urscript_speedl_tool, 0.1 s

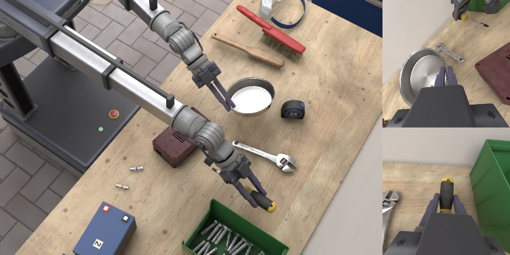R 225 1266 463, 60 66 -46, -61 0 -79, 32. L 153 1232 741, 62 52 -59, -79 45 -42, 6. Camera 1329, 3 88 47, 100 -3 0

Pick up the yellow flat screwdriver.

speedl(in_tool([0.070, 0.004, -0.066, 0.00, 0.00, 0.00]), a=5) # right
rq_move(254) # right
speedl(in_tool([0.069, -0.047, -0.045, -0.02, -0.02, 0.00]), a=5) # left
rq_move(255) # left
